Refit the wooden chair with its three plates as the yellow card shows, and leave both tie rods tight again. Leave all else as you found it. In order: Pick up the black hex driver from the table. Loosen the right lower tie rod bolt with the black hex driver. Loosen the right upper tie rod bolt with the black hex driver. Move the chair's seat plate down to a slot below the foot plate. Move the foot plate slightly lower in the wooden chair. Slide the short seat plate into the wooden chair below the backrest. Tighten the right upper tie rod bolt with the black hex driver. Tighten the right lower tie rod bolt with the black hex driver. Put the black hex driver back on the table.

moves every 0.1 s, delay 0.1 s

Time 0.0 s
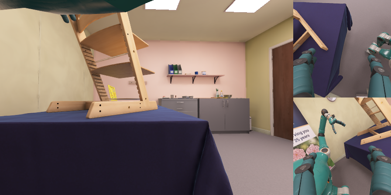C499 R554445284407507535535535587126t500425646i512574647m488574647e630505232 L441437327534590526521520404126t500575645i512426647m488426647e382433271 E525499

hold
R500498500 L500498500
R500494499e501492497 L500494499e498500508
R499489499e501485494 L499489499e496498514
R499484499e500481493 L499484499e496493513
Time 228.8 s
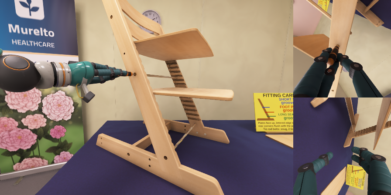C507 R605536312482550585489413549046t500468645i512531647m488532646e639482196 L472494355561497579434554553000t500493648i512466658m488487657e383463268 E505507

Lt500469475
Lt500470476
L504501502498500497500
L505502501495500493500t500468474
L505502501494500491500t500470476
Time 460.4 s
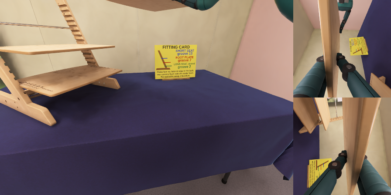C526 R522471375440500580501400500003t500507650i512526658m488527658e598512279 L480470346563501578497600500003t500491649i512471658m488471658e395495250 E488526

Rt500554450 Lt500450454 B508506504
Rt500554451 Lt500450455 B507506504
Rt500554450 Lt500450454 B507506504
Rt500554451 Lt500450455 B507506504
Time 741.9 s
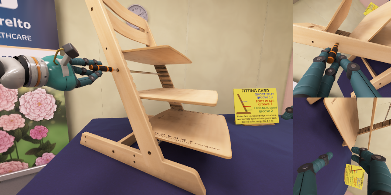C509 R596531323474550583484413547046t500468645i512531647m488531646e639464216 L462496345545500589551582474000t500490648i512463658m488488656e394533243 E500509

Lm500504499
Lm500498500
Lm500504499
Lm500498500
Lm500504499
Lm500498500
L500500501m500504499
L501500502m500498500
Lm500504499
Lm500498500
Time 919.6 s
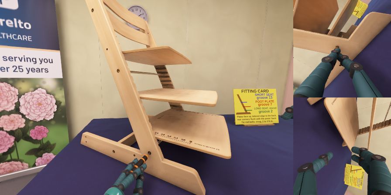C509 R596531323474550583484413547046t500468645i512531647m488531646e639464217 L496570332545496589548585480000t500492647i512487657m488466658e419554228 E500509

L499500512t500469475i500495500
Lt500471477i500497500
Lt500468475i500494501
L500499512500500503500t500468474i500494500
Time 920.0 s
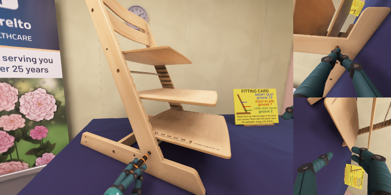C509 R596531323474550583484413547046t500468645i512531647m488531646e639464217 L495571332546495589541590484000t500492647i512489656m488466658e418553229 E500509

L499500513503500508500t500470476
L497500513506501513500t500469475i500494501e497494513
L497500513505501511500t500471477i500494501
Lt500469475i500493501
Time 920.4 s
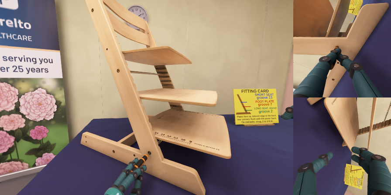C509 R596531323474550583484413547046t500468645i512531647m488531646e639464217 L495571332546495589534593488000t500492647i512489655m488466658e417553230 E500509

L500499511501500504500t500470477i500496500
L500499510t500469475
Lt500471477i500496500
Lt500468475
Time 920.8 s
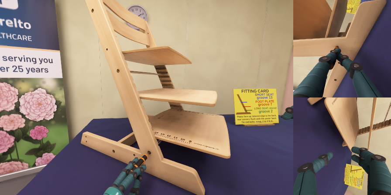C509 R596531323474550583484413547046t500468645i512531647m488531646e639464217 L495571333546495589530595489000t500492647i512489655m488466658e417552231 E500509

Lt500468474i500496501
Lt500470476i500498500
Lt500469475i500499501
Lt500471477i500497501
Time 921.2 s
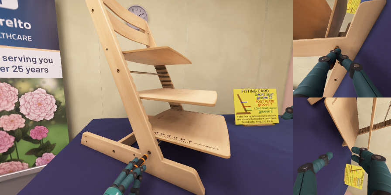C509 R596531323474550583484413547046t500468645i512531647m488531646e639464217 L495571333546495589530595489000t500492647i512489655m488466658e417552231 E500509

L501498509500500502500t500469475i500500501
L504497509t500470477i500498501
L505497508500500501500t500469475
Lt500471477
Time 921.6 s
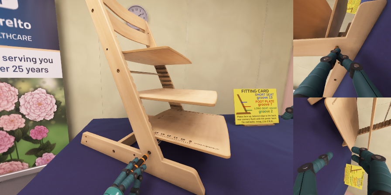C509 R596531323474550583484413547046t500468645i512531647m488531646e639464217 L495571333546495589531594489000t500492647i512488656m488466658e417553230 E500509

Lt500468475i500498500
L503497508501501503500t500468474
Lt500470476i500499500
Lt500469475i500501500
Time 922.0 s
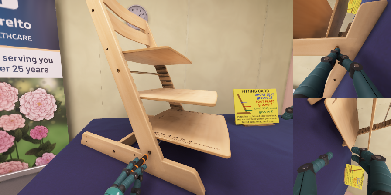C509 R596531323474550583484413547046t500468645i512531647m488531646e639464217 L495571333546495589532594488000t500492647i512488656m488466658e418553230 E500509

Lt500487492i500476502m500505500
Lt500512503i500486502m500490498
Lt500518502i500486501m500490498
L502497508t500518501i500487501m500490498
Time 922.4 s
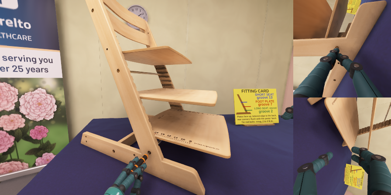C509 R596531323474550583484413547046t500468645i512531647m488531646e639464216 L495571333546495589531594488004t500492646i512481657m488461657e418553230 E500509

Lt500517501i500487500m500490497
Lt500505498m500490497
Lt500497498i500488500m500491496
Lt500493496i500488499m500491496
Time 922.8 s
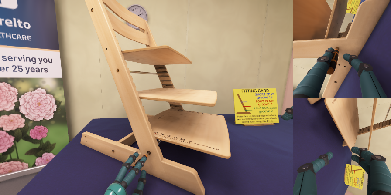C509 R596532323474550583484413547046t500468645i512531647m488531646e639464216 L496570334546496589530595489036t500513649i512467658m488451654e418552231 E500509

Lt500495497i500489499m500492496
Lt500498498i500489499m500495496
Lt500499499i500489498m500499497
Li500489498m500502498
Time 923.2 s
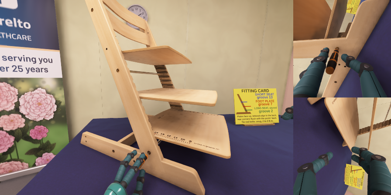C509 R596532323474550583484413547046t500468645i512531647m488531646e639464216 L496570334546496588530595489040t500506645i512456657m488443650e418552231 E500509

Li500489498m500505498
L499499498t500500499i500489498m500506498
L498499496i500490497
L495500491i500490497
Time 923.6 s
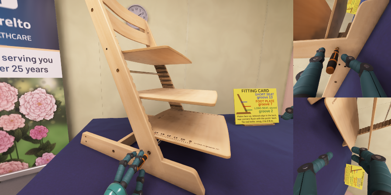C509 R596531323474550583484413547046t500468645i512531647m488531646e639464216 L496570334546496588530595489042t500506644i512446655m488447647e418552231 E500509

L492500486i500490496
L489500481499500499500i500490496
L488499479499500498500i500490495
L489500479497500494500i500491495
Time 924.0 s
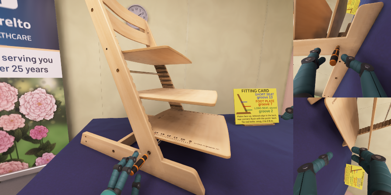C509 R596531323474550583484413547046t500468645i512531647m488531646e639464216 L492570328546496589530595488046t500506644i512436652m488450646e414553225 E500509

L492500483494501489500i500496497
L496500489491501482500i500502499
L499500494488501476500i500506500
L501499496485501473500i500507501
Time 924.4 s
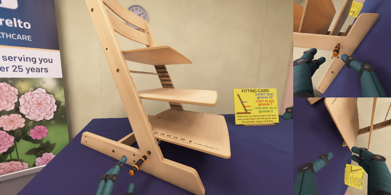C509 R596531323474550583484413547046t500468645i512531647m488531646e639464216 L489570321547496588545587480049t500506644i512429648m488450646e409553219 E500509

L503497497484500472500i500508500e499500499
L503496498483500471500i500508500
L503495499483500471500i500508500
L503494499484500470500i500508499
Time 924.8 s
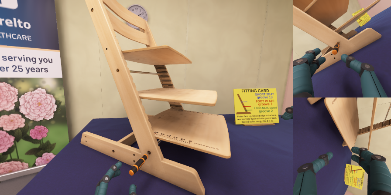C509 R596531323474550583484413547046t500468645i512531647m488531646e639464216 L489569320546498589575554462044t500506644i512439648m488450646e409553218 E500509

L502494499484499471500i500508499
L500494499483499471500i500508499
L500493500483500471500i500506499
L499493501483500471500
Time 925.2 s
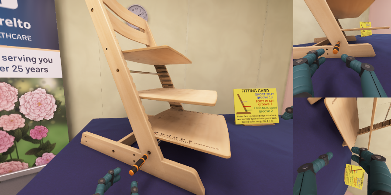C509 R596531323474550583484413547046t500468645i512531647m488531646e639464216 L490567319545500589589505455039t500506644i512449647m488450646e411555215 E500509

L499493501484500471500
L499494501484499471500
L498494501483499471500
L497495502484500473500
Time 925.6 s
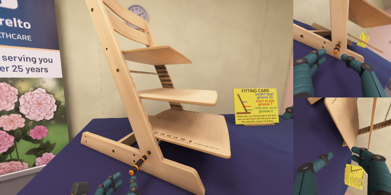C509 R596531323474550583484413547046t500468645i512531647m488531646e639464216 L490564320546502589580455460038t500506644i512452647m488450646e413556212 E500509

L496496502486500476500
L497497501490499481500
L498498501493499487500
L499499501496500493500
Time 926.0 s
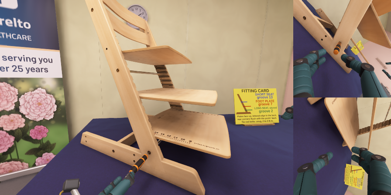C509 R596531323474550583484413547046t500468645i512531647m488531646e639464216 L488562320547504588557423473038t500506644i512452647m488450646e413556211 E500509

hold
L500500500
hold
hold
L502498502
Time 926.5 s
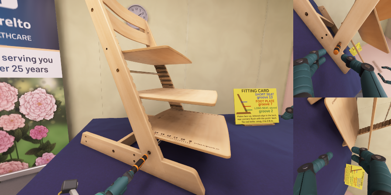C509 R596531323474550583484413547046t500468645i512531647m488531646e639464216 L488562320547504588552418476038t500506644i512452647m488450646e413556211 E500509

L503496505501499500500
L505496510501499499500
L507496514501499499500
L509496516
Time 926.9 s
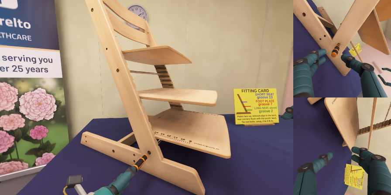C509 R596531323474550583484413547046t500468645i512531647m488531646e639464216 L490560323547502588552418475038t500506644i512452647m488450646e415556213 E500509

L509498517
L508500516
L506501513
L503501508
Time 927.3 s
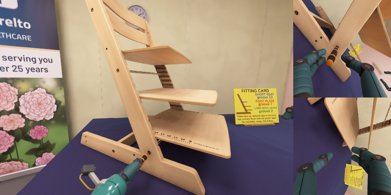C509 R596531323474550583484413547046t500468645i512531647m488531646e639464216 L494560330546502589552418475038t500506644i512452647m488450646e419556219 E500509

L502501504
L501500502
L500500501
hold
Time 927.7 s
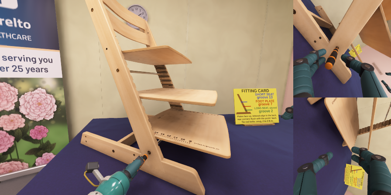C509 R596531323474550583484413547046t500468645i512531647m488531646e639464216 L494560332546502589552418475038t500506644i512452647m488450646e421556221 E500509

hold
Lt500490500i500511505m500511506
Lt500471496i500534509m500535509
Lt500456487i500537508m500539508
Lt500463486
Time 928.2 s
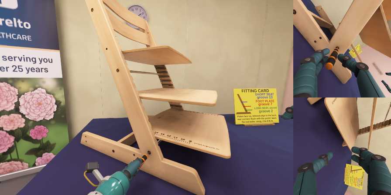C509 R596531323474550583484413547046t500468645i512531647m488531646e639464216 L494560332546502589552418475011t500492645i512466654m488462654e421556221 E500509

Lt500467481i500524498m500536498
Lt500467477i500516498m500536498
Lt500467477i500513498m500541497
Lt500463473i500514498m500543496
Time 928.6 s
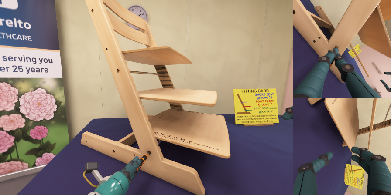C509 R596531323474550583484413547046t500468645i512531647m488531646e639464216 L494559332547501588551418474001t500487648i512482657m488456657e421556221 E500509

Lt500463472i500516497m500546496
Lt500459467i500514497m500553493
L500502505i500514497m500554493
L500502505497499502500t500458464m500558491
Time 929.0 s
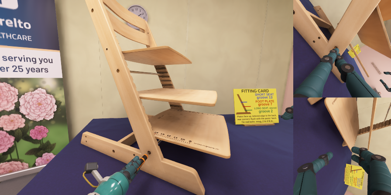C509 R596531323474550583484413547046t500468645i512531647m488531646e639464217 L494559332547500588551418473000t500487647i512484657m488456657e421557220 E500509

Lt500459465i500514497m500564488
L499502505t500458462m500567485
Lt500458462i500515497m500567485
Lt500456460m500564486
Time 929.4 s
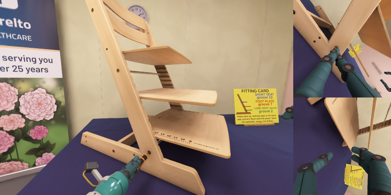C509 R596531323474550583484413547046t500468645i512531647m488531646e639464216 L494559331547502588551418474000t500488648i512485657m488459657e420556222 E500509

L501502504499499502500t500456460i500515497m500567484
L504503503502499508500t500455457m500567483
L506504501505499513500t500456458i500505499m500565484
L505504502504500510500t500455455m500568482
L504503502t500456456
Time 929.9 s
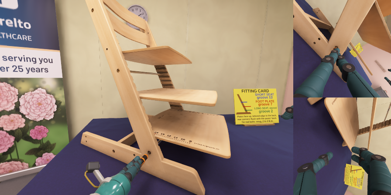C509 R596531323474550583484413547046t500468645i512531647m488531646e639464216 L495560331546501589559425470000t500488648i512486657m488460657e420556221 E500509

Lt500455454i500504499m500567483
L503502503t500455453m500569480
L503502503499500503500t500455452i500504499m500568482
L504504502502500508500i500504499m500571479
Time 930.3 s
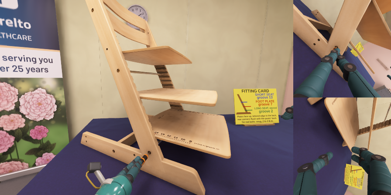C509 R596531323474550583484413547046t500468645i512531647m488531646e639464216 L495560331546501589561427469000t500488648i512487657m488459657e421556221 E500509

L505505502505500513500t500456452i500505499m500569480
L504504502504500510500m500571478
Lt500456451i500506499m500569480
L503503503499500503500t500457452m500570478
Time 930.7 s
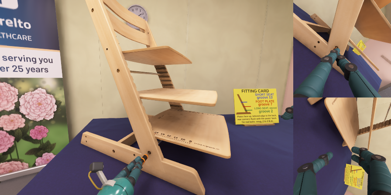C509 R596531323474550583484413547046t500468645i512531647m488531646e639464216 L496561331545500589568436465000t500488648i512486657m488460657e421556221 E500509

Lt500456451m500569480
Lt500457453i500507498m500570478
L503502502500501503500i500508498m500569480
L503504502503500509500t500460459m500570478
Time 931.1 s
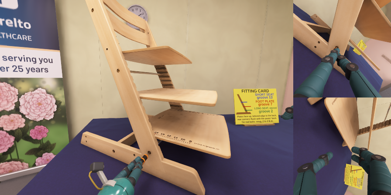C509 R596531323474550583484413547046t500468645i512531647m488531646e639464216 L496561331545501589569436466000t500488647i512486657m488461657e420556222 E500509

L504505503506500514500t500459457i500508498m500569480
L503505503505501511500t500458457i500509498m500570478
Lt500458458
Lm500568479
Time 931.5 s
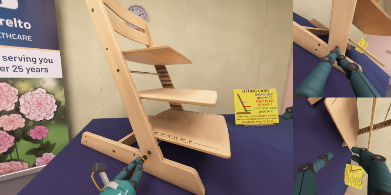C509 R596531323474550583484413547046t500468645i512531647m488531646e639464216 L496561331545500589576447462000t500489647i512487656m488462657e421556222 E500509

Lt500459459i500509498
L502503503500500503500t500459460
L503504503503500509500t500460461
L504505502506500514500
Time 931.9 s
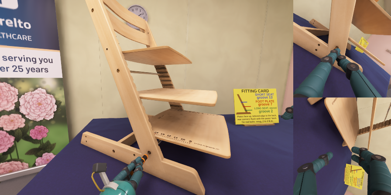C509 R596531323474550583484413547046t500468645i512531647m488531646e639464216 L496561331545500589576448462000t500489648i512487657m488462657e420556222 E500509

L504504503504500511500t500461462
L503503503t500462463i500509498
L502503503500501504500t500462464
Lt500463465
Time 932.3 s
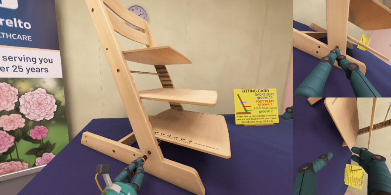C509 R596531323474550583484413547046t500468645i512531647m488531646e639464216 L497562330544500590582458460000t500489648i512486657m488463657e420555223 E500509

L502503503501500504500t500463466
L503504503504500510500t500464466
L504505503506500515500t500464467i500509498
L503504503505500512500
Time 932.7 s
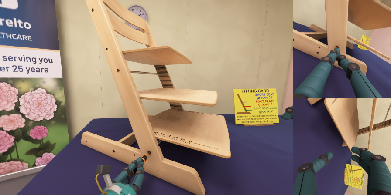C509 R596531323474550583484413547046t500468645i512531647m488531646e639464216 L497563330544500590583463459000t500490648i512486657m488463657e420555224 E500509

hold
Li500510498
hold
L502501503501501504500
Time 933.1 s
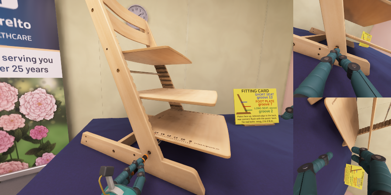C509 R596531323474550583484413547046t500468645i512531647m488531646e639464216 L497563330544500590586472458000t500490648i512486657m488464658e419555224 E500509

L503503503504500509500i500510498
L503504503507500513500i500510498
L503503503505500511500i500510498
Li500510498
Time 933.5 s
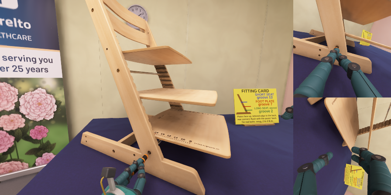C509 R596531323474550583484413547046t500468645i512531647m488531646e639464216 L497564330544499590588480457000t500491648i512485657m488464658e419555225 E500509

hold
hold
L503503503504500509500
L504504503507500514500i500510498
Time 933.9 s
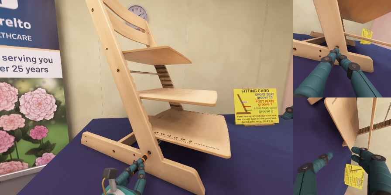C509 R596531323474550583484413547046t500468645i512531647m488531646e639464216 L497564330544499590588483456000t500491648i512484657m488465658e419555225 E500509

L504503503506500511500
L503502503503501507500
hold
hold
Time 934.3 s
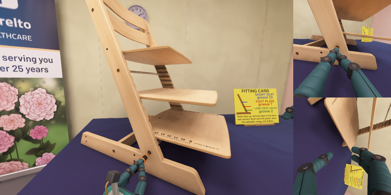C509 R596531323474550583484413547046t500468645i512531647m488531646e639464216 L497565330544498590590495456000t500490648i512484657m488465658e419554226 E500509

L503503503504500510500
L502504503507500515500i500511498
L502504504506501513500
hold
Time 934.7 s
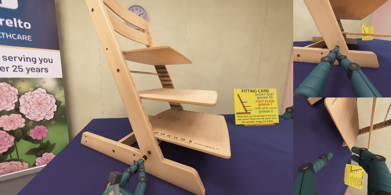C509 R596531323474550583484413547046t500468645i512531647m488531646e639464216 L497565330544498590590503456000t500490648i512484657m488465658e418554226 E500509

hold
L502502504504500509500
L502503504506500513500
L501504504507500515500t500463467
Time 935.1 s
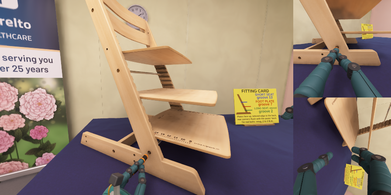C509 R596531323474550583484413547046t500468645i512531647m488531646e639464216 L497566330544498590589509456000t500491648i512484657m488465658e418554227 E500509

L501504504507500515500i500510498
L501503504505500511500
hold
L502501504502500506500
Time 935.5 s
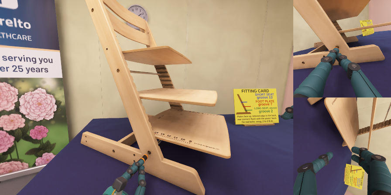C509 R596531323474550583484413547046t500468645i512531647m488531646e639464216 L497567330544497590588522457000t500491648i512484657m488465658e417553228 E500509

hold
Lt500463468
L502502504502500506500
L501502504504500510500i500511498
